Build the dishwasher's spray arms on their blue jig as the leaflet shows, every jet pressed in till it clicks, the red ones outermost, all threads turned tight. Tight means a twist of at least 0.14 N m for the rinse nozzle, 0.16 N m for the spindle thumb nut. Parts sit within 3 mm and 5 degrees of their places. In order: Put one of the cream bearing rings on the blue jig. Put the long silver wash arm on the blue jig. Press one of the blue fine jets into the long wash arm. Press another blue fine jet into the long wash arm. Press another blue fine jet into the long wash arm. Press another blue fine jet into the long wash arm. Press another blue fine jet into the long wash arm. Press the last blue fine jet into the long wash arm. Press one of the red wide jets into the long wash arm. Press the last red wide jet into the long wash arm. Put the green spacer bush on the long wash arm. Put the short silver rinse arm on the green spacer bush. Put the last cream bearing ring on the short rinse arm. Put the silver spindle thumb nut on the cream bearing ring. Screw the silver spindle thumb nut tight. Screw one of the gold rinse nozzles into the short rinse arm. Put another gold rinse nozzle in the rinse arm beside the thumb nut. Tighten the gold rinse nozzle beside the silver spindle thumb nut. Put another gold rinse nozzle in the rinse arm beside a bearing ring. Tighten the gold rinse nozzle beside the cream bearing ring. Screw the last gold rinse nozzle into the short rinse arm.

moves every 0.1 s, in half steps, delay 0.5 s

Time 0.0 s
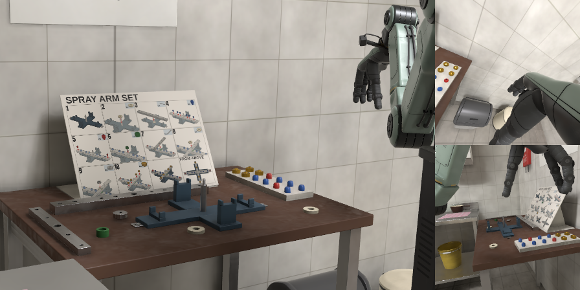C511 R608556718500600500481500598115t519487648i527625649m505626650r484626645e614560630

hold
Rm500498500
Ri497500500m500477498r500488501
Ri495500500m501448482r500451492
Ri493500499m502436455r502430465
Rm502455450r503442438
Rm502481465r503474446
Rm501496487r501495471
Rm500498492
Ri500501500m500500494
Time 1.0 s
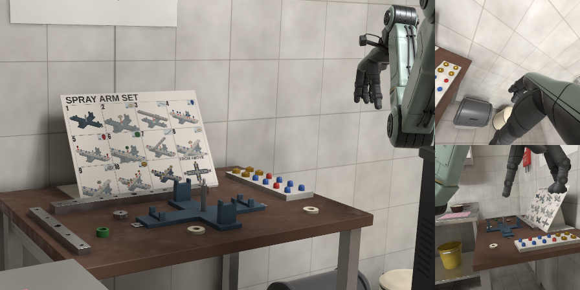C511 R608556718500600500481500598098t519487648i523624649m506584639r483590643e614560630

R493508490500498500500t500503501i500497500m500500496r500500499
R482520475500496500500t500507501i500493500
R469536458500494500500t500510501i500491500
R457550444500490500500t500511500i500491500
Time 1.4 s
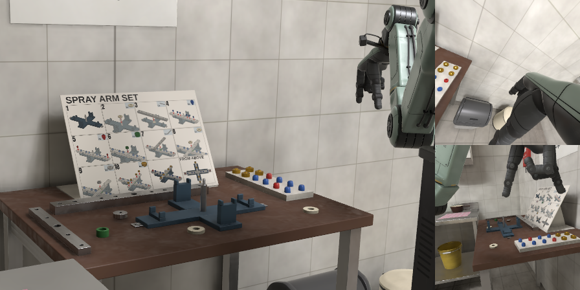C511 R608556718500600500481500598081t520487647i520621650m508553595r486548581e614560630

R449560434500488500500t500510500i500490500
R448564430500488500500t500510500i500490498
R447564429498488501500t500510500i500489492
R447562429498488501500t500510495i501490486
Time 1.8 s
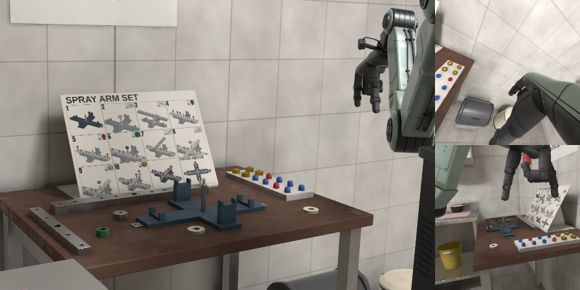C511 R606559715500600500479500598073t520492649i520615650m508553590r487548580e614562627

R447562429498488501500t501511488i502491484
R446564431498488501500t501510484i501497492
R448564430498488501500t501505489i501498494
R447564429500488500500t501504491i500499498
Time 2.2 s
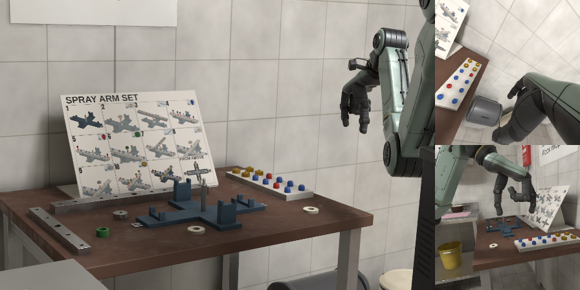C511 R595572700500600501471499596053t520505649i520601649m508553590r487548580e609573613

R447564429500488500500t500504499i500496499m500500499r500500499
R448562430498488501500t500501498i500499500m500499500r501500500
R448560432498488501500t499501501i500498499m500500499r500500499
R451560433498488501500t501500497i500501499m500500501r500500501
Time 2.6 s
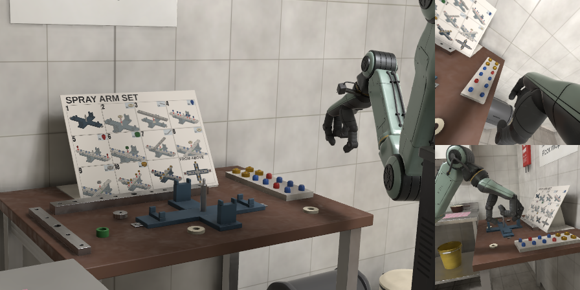C511 R583586685500600500462500593033t521520635i522591633m508553590r487548580e606582594

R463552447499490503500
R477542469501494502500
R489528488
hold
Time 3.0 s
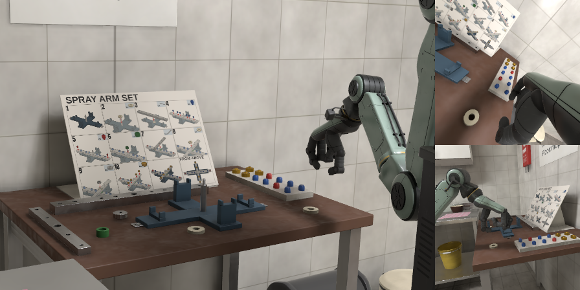C511 R571600669501600500454500589028t521523631i522588631m508552589r487548579e606586575

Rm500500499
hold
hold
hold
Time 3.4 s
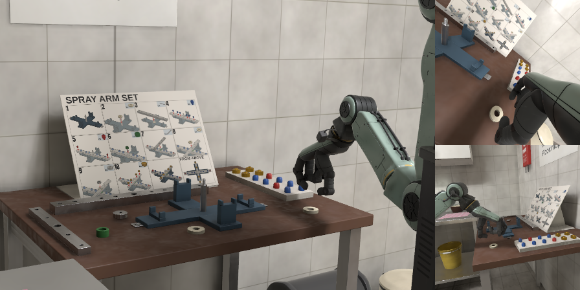C511 R564610659501600500449500586028t522523628i522589630m508552590r487548580e608588562

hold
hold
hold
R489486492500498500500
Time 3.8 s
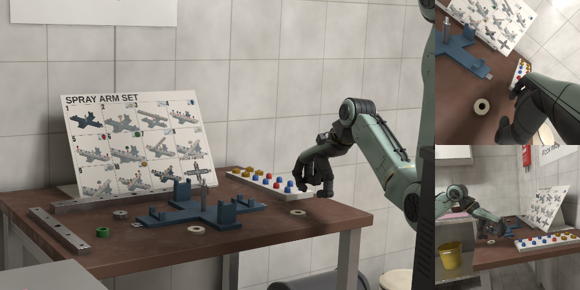C511 R564611659500600500449500586029t522523628i522589630m508552589r487548580e608588561

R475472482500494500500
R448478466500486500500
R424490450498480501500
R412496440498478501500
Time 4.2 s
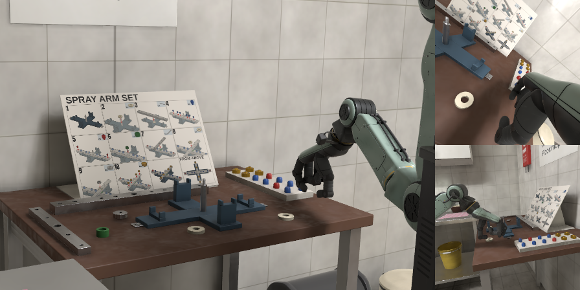C511 R564611659500600500449500586029t522523628i522589630m508552589r487548580e608588561

R408496440500478500500
R408496440498478501500
R408496440498478501500
R408496440499478503500
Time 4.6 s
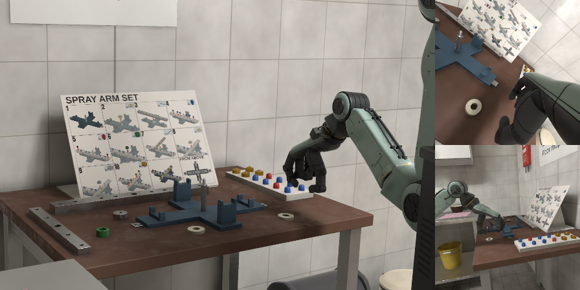C511 R555607654500600501442500582029t522523628i522589630m508552589r487548580e608588561

R408496438499476503500
R408494438498476501500
R408496440498478501500
R408496440499478503500
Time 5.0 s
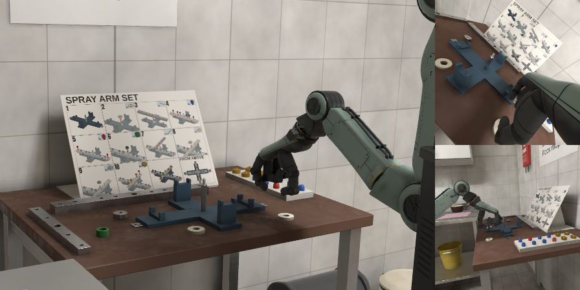C511 R535606641501600500430500571029t522523628i522589630m508552589r487548580e607588562

R408496440499478503500
R413500442498478501500
R423508448498480501500
R453524471497488504500
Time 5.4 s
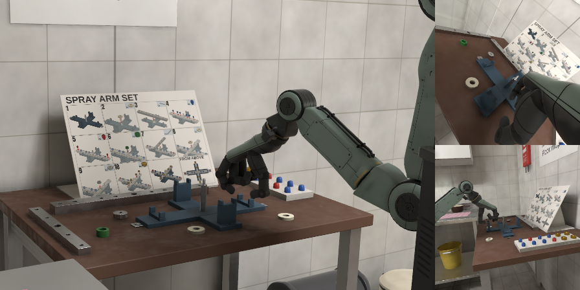C511 R515605627501600501419500558029t522523628i522589630m508552589r487548580e602587565

R484534490
R500526500
hold
R500502500500500500500
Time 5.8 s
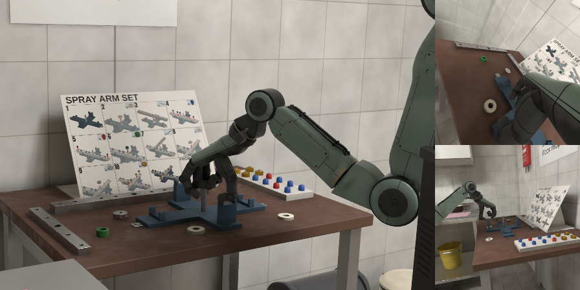C511 R496605614501600501410501544029t522523628i522589630m508552589r487548580e593586568

hold
R500500500
hold
hold
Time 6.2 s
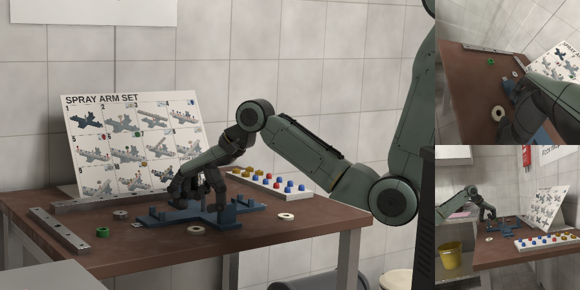C511 R492610612500600500409500541029t522523628i522589630m508552589r487548580e592586568

hold
R498514501
R498532501
R499544503
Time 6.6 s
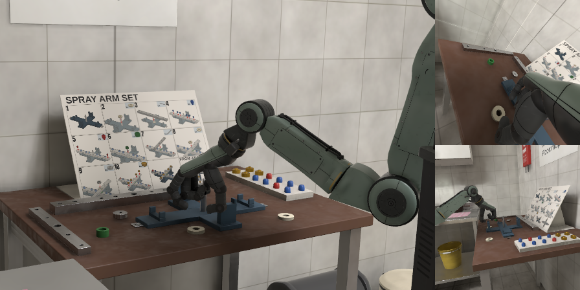C511 R491610612500600500409500541029t522523628i522589630m508552589r487548580e592586568

R499546503
R498540501
R500528500
R502516499
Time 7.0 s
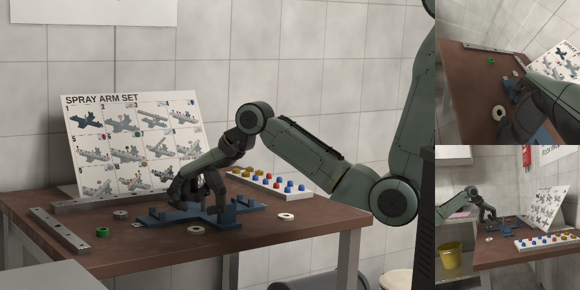C511 R491612612500600500409500541029t522523628i522589630m508552589r487548580e592586568

hold
hold
R500502500t500501500i500499500
Rt500504501i501496501
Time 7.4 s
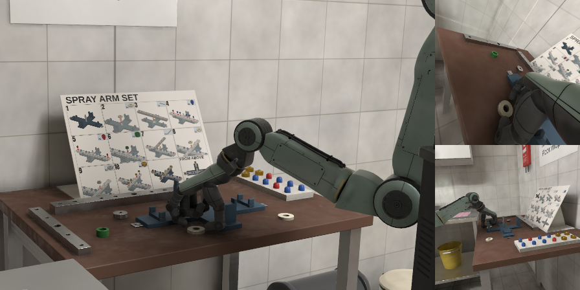C511 R491621612500600500409501541029t522523628i522589630m508552589r487548580e594586567

Rt500505501
Rt500505500i500496501
Ri500495500
Rt500502499i500495500
Rt500502500i501495501
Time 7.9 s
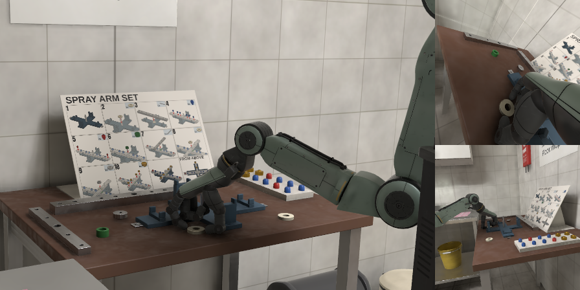C511 R491622612500600500409500541028t522524628i522589630m508552589r487548580e595586567

Rt500499500i500499500r500500499
Rt500502499i500498499m500500498r500500497
Rt501505498i501495498m500500496r500500496
Rt501506498i501495498r500500496
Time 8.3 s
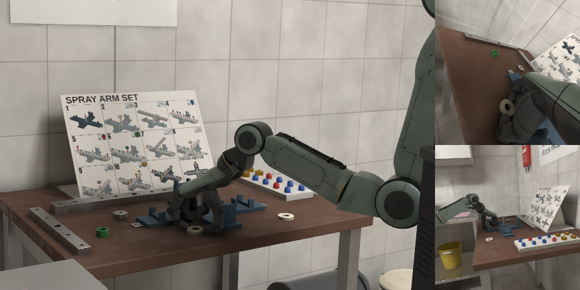C511 R491622612500600500409500541020t522529629i523584630m508552589r487548580e595586567

Rt500507498i501493498m500500496r500500496
Rm500500496r500500497
Rm500500496r500500497
Rm500500496r500501497
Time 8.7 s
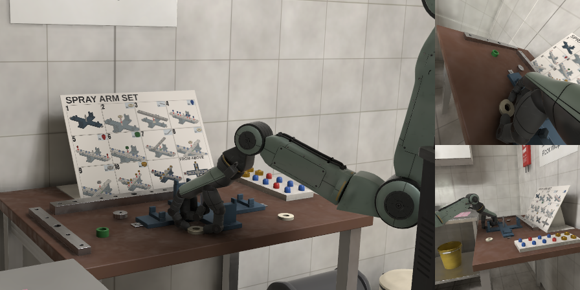C511 R491622612500600500409500541019t522529628i523582630m508552588r487548578e595586567

R500500500m500500496r500501497
R500492500i501492498r500501497
R500480500m500501497r500501497
R498464501
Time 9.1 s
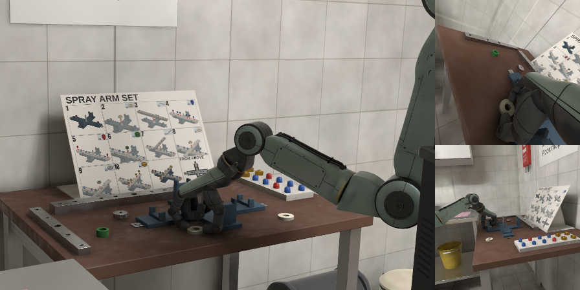C511 R491622612500600500409500541018t523531628i523581630m508553583r487549574e595586567

R500450504
R504436525500506500500m500501499r499502499
R506428551500512500500
R508428571500516500500
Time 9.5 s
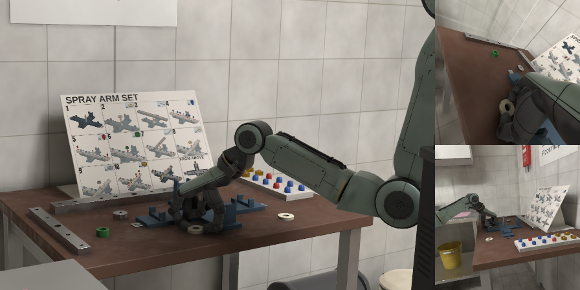C511 R491621612500600500409500541017t522531628i523581630m508553578r487550570e595586567

R509428581500520500500
R511430585499520498500
R512436582501520497500
R510460574502518499500
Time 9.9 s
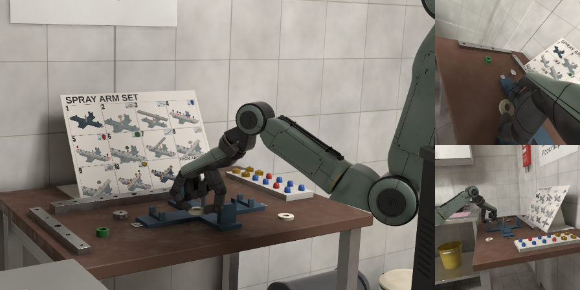C511 R492609616499600500410499544018t522531629i523581630m508554576r486551568e592586569

R508488563502514499500
R505516536500508500500
R501532511
R500524500
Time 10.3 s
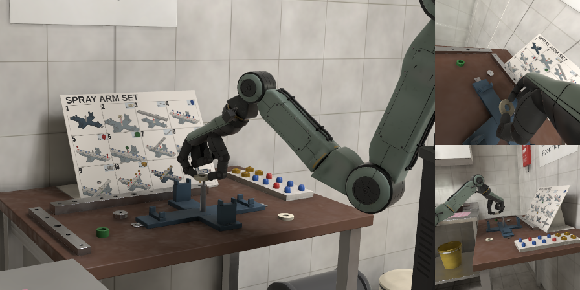C511 R494594633499600500417500556018t522531629i523581630m508554576r486552567e583583577

R501508497502500499500
hold
hold
hold
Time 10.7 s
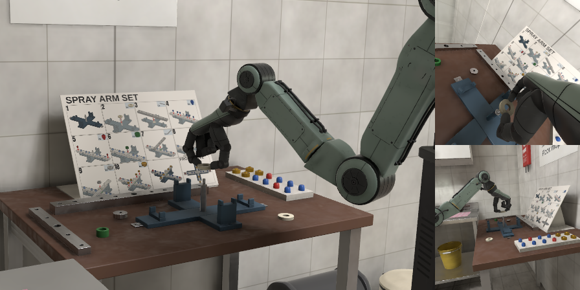C511 R495593644500600499422500563018t522531629i523581630m508554576r486552567e579580584

R497520499
R496538497
R496542497
R497536499
R500540500497500504500
